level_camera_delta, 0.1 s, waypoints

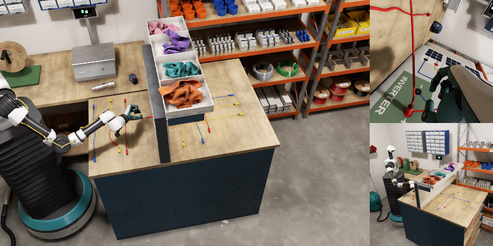R -311 1563 1535, 89 30 35, -37 1 93, 6, tips 18 31 105, 22 62 108, 6 43 71, -10 41 62, -21 40 56. Base. Camera 1691, -2 73 68, 100 3 0

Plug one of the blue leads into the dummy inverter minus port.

R396495548493465513501t500500500i497502500m500500503r500499504l500500503 B500500500
